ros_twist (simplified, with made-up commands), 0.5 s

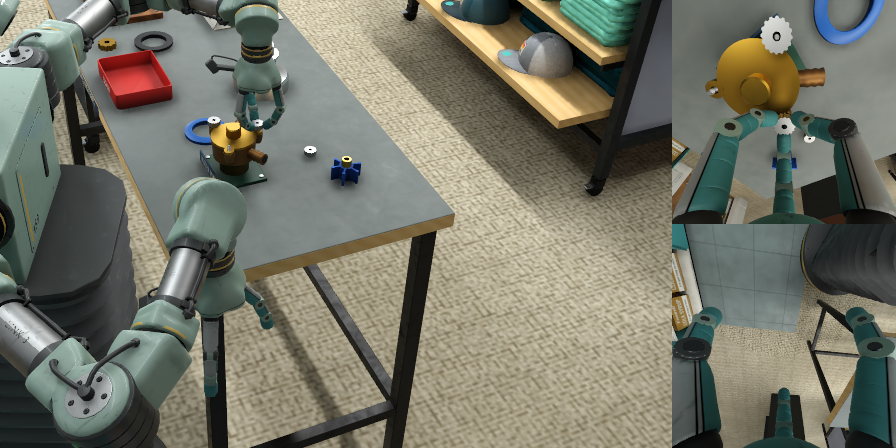R 386 -235 190, 0 0 -100, 0 100 0, 142, tips 0 -82 147, 71 41 147, -71 41 147. L 421 437 109, 0 0 -100, -33 94 0, 19, tips 0 18 146, 15 -8 146, -16 -9 146. Base. Camera 478 -1132 1162, 6 76 -64, 100 -3 5

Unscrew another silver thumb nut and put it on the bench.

right_twist: {linear: {x: 0.000, y: 0.000, z: 0.000}, angular: {x: 0.00, y: 0.00, z: 0.00}}
right_gripper: {position: 0.142}
right_thumb: {thumb_x: 0.000, thumb_y: 0.000, thumb_z: 0.000}
right_index: {index_x: 0.000, index_y: 0.000, index_z: 0.000}
right_middle: {middle_x: 0.000, middle_y: 0.000, middle_z: 0.000}
left_twist: {linear: {x: -0.001, y: -0.001, z: 0.008}, angular: {x: -0.01, y: 0.00, z: 1.15}}
left_gripper: {position: 0.005}
left_thumb: {thumb_x: 0.000, thumb_y: 0.000, thumb_z: 0.000}
left_index: {index_x: 0.000, index_y: 0.000, index_z: 0.000}
left_middle: {middle_x: 0.000, middle_y: 0.000, middle_z: 0.000}
cmd_vel: {linear: {x: 0.000, y: 0.000}, angular: {z: 0.000}}
